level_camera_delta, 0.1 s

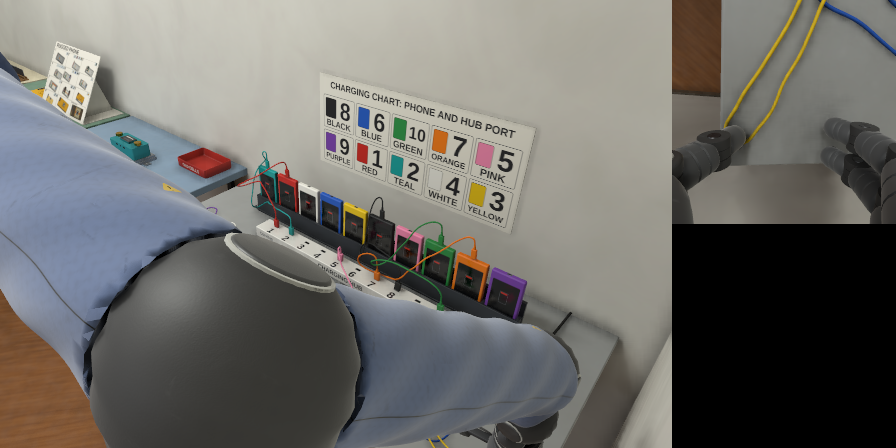R 272 779 430, 13 98 17, 60 -21 77, 73, tips 0 -48 177, 15 47 178, -15 47 178. Base. Camera 1661, 0 54 84, 100 -1 0

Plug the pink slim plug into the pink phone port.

R500496499500500499503t500497500i500500500m500500501
